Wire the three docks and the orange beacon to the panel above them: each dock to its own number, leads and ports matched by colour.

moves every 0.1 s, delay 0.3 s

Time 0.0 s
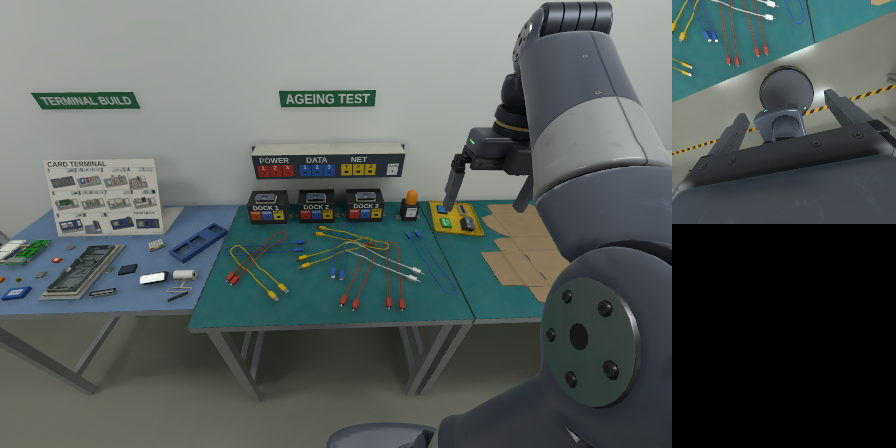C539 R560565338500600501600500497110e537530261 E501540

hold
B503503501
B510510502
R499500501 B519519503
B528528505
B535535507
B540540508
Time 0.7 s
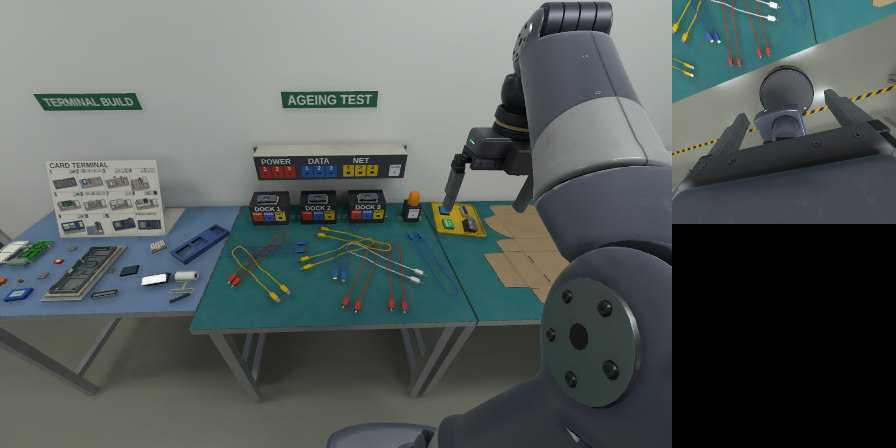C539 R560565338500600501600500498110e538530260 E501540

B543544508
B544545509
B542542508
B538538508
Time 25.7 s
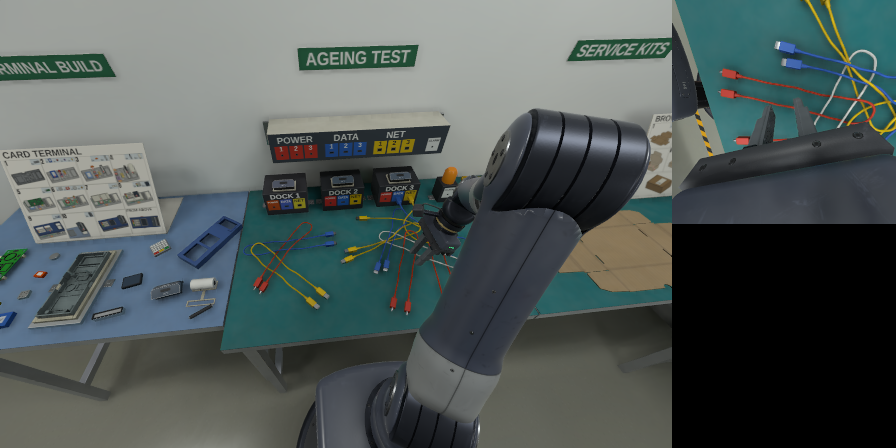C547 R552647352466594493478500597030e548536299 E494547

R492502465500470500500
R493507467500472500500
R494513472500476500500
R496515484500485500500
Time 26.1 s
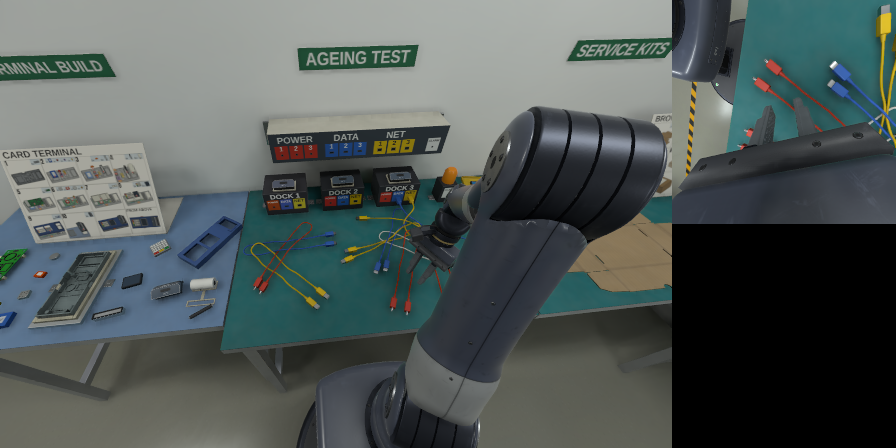C547 R548647337473594479437499578030e544533295 E494547

R499512494
R500508499
R500504500
R500502500
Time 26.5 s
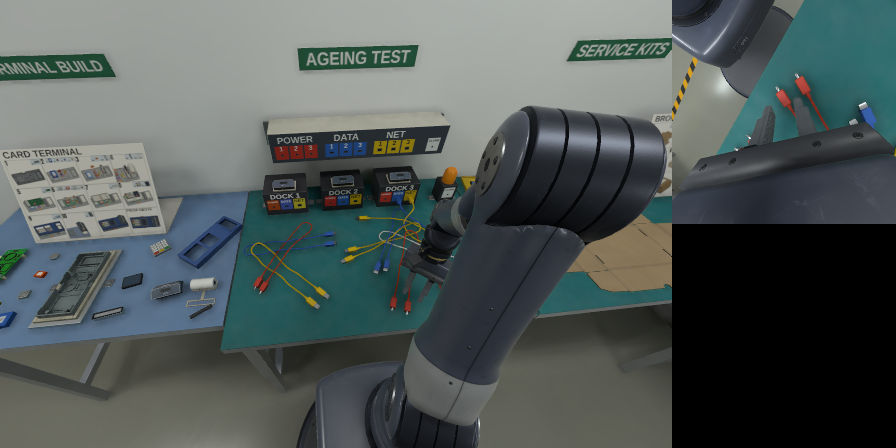C547 R546653328480594472417500556030e542532293 E494547

hold
hold
hold
hold
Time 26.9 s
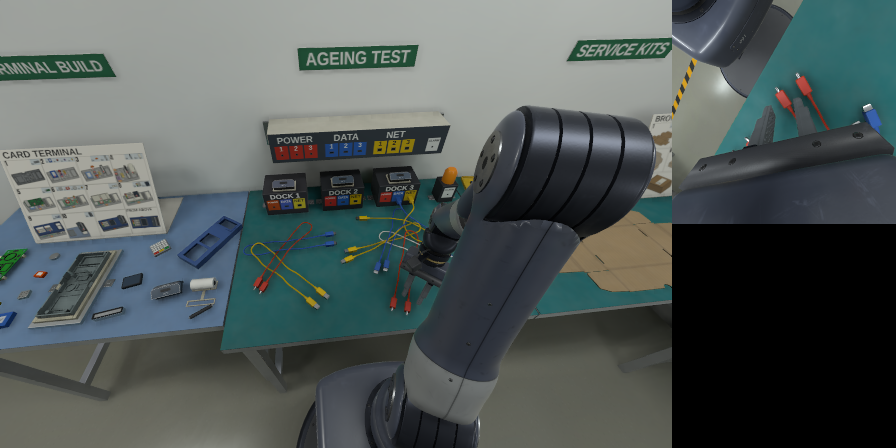C547 R546655327480594472418500557030e542533295 E494547

hold
R500500500
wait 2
R499504498
R498508496500499500500
R497513496
R498516496500500499500
R499514497
R500510499
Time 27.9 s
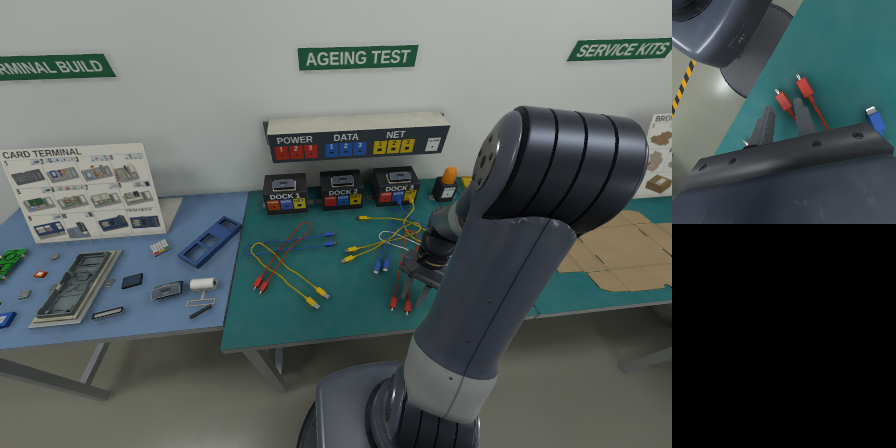C547 R545657327481594472417500556030e543534296 E494547

R500505500
R500502500
hold
R500500499500500500471
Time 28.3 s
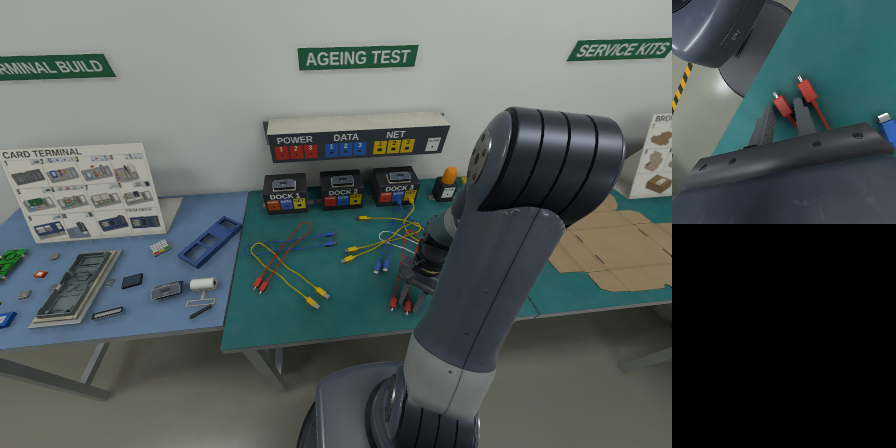C547 R545663326481594472417500556030e544536300 E494547

hold
hold
hold
hold
hold
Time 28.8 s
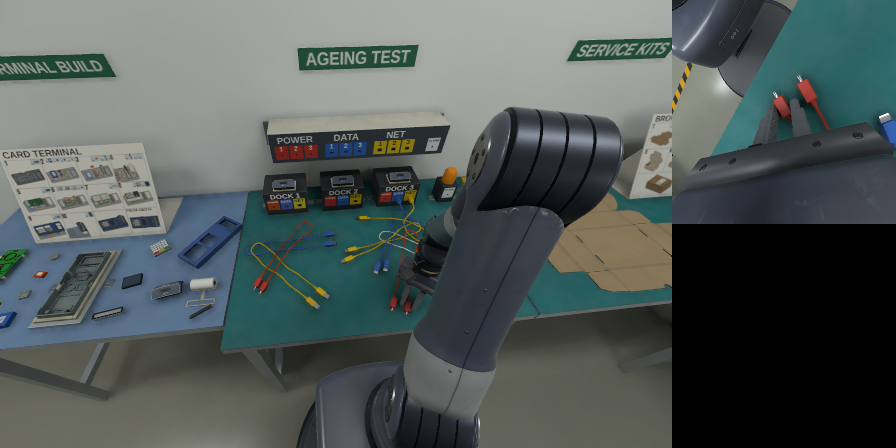C547 R545663326481594472417500556016e544536301 E494547

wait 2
R501494500
R501486501500501500500
R500475506500505500500
R499470512500511500500
R499479521500520500500
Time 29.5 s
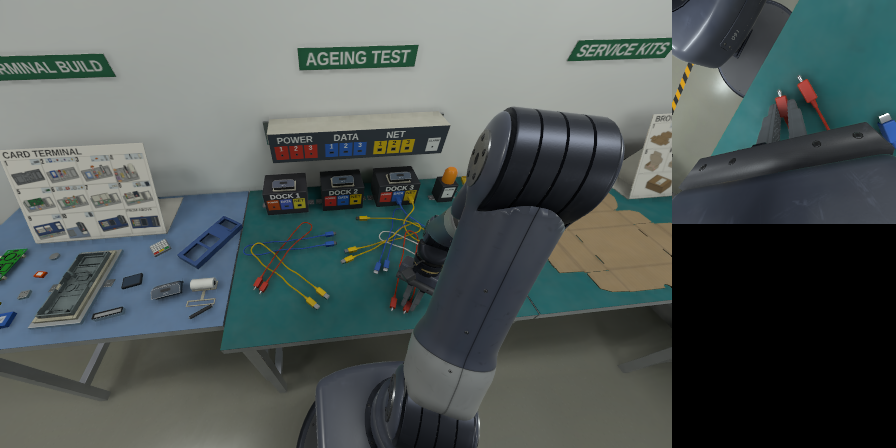C547 R545662326481594472417500556014e544535300 E494547

R499493528500526500500
R499500532500529501500
R499500532500529500500
R499500532501529500500
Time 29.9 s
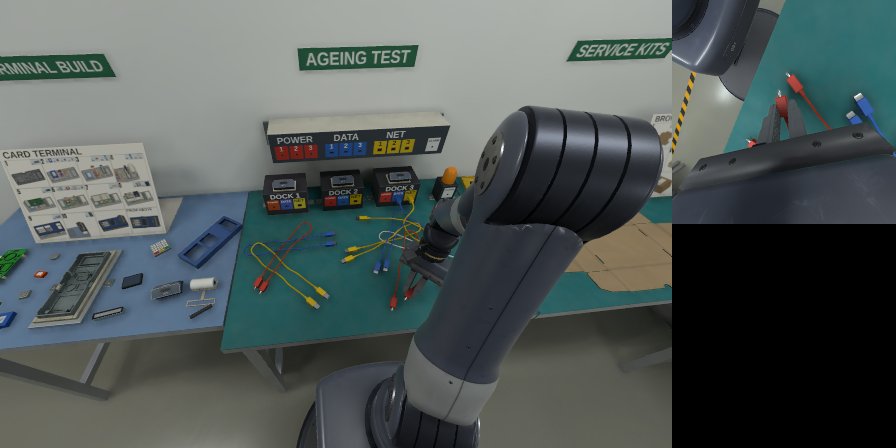C547 R545652331477594476428500570014e542533294 E494547

R499500533501529500500
R500500533500530500500
R499501531500529500500
R499500532501530500500
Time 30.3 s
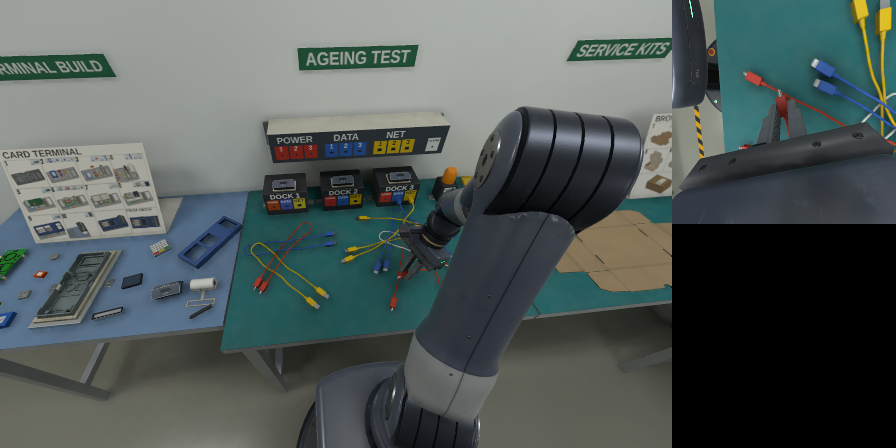C547 R544652345468594487464500593014e545535298 E494547

R499500532501530500500
R500500532500530500500
R500500532500529500500
R500500533500530500500
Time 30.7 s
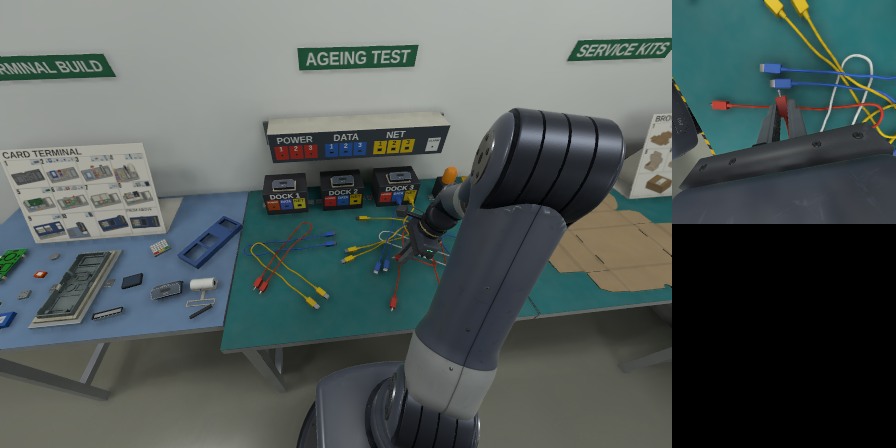C547 R544652359466594503508500600014e546537302 E494547

R500500532500530500500
R500500531501529499500
R500499531501529499500
R500500532501530500500
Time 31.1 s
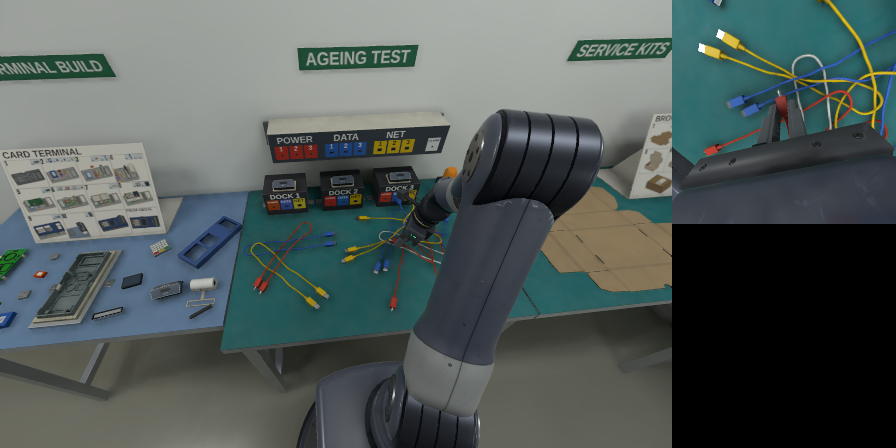C547 R543652374470594517550500586014e545538306 E494547

R500500532500530500500
R500500531500530500500
R500500531501528500500
R499501535501523500500
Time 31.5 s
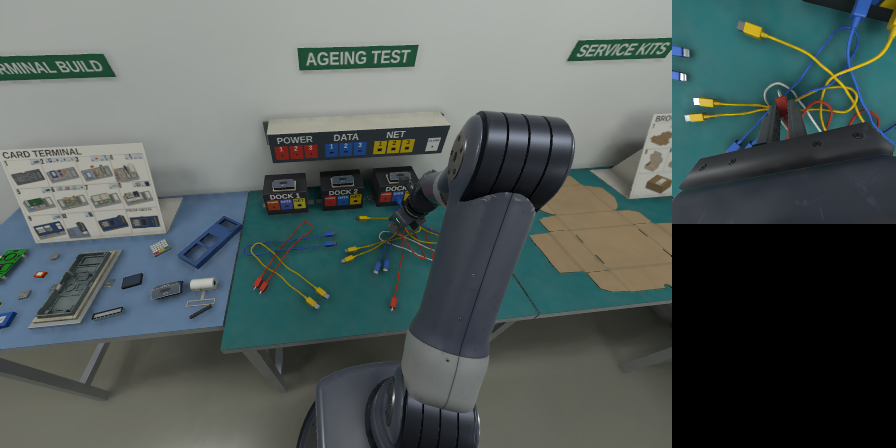C547 R543652387481594529582500557014e542540310 E494547

R498503536500517500500
R498503528500510500500
R499502516
R500500507
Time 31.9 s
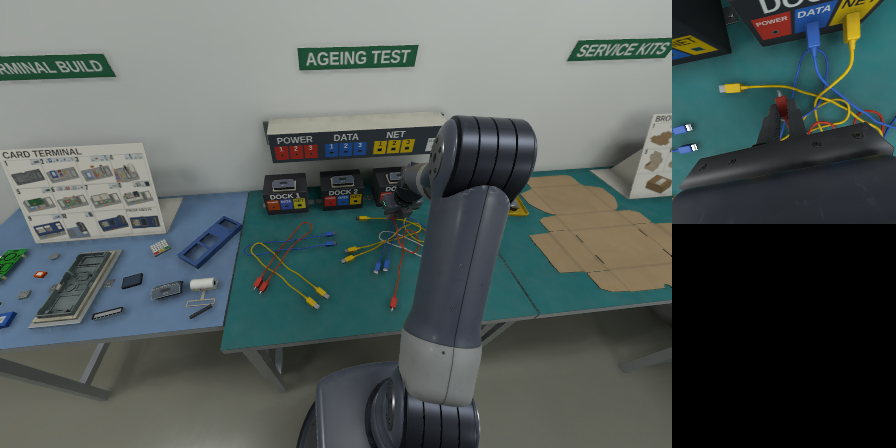C547 R543652402493594534598500520014e539545317 E494547

R500500503
hold
hold
hold
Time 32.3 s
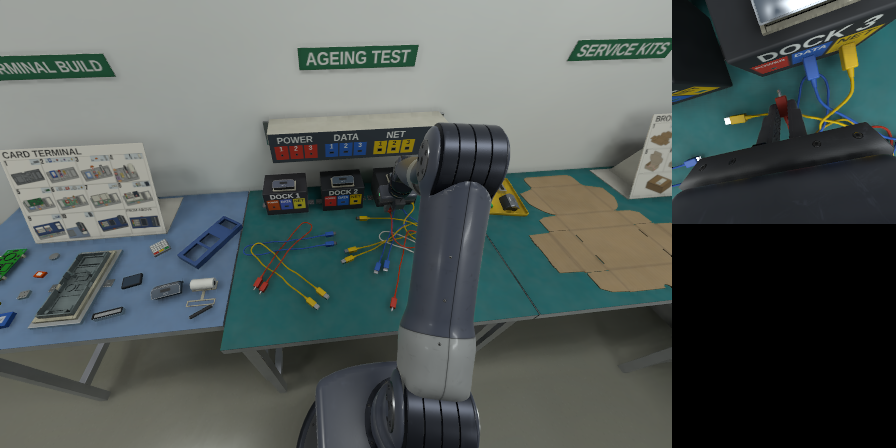C547 R542653411496594535599500511014e538549322 E494547

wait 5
R501499499
hold
hold
R500499499
R500499500
R500499504
R500500508500501500500
R500500511
